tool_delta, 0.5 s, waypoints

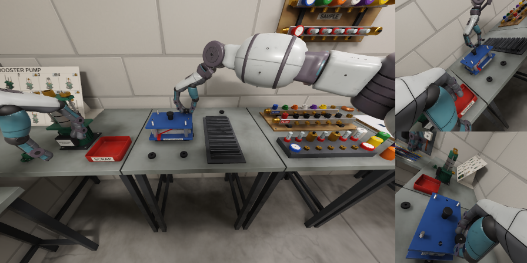R -52 289 551, -2 100 -1, -95 -2 32, 21, tips 20 36 153, 34 77 154, 9 78 154. L -354 233 257, 0 100 1, -27 1 -96, 60, tips 21 -18 153, 30 -98 154, 5 -98 154. Base. Head -1 37. Camera 1231, 0 61 79, 100 0 0

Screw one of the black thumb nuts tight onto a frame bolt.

R514542503498498500508t501496499i500506500m500506500 L500500500500500500501t500500500i500499500m500500500 B500500500 E500500
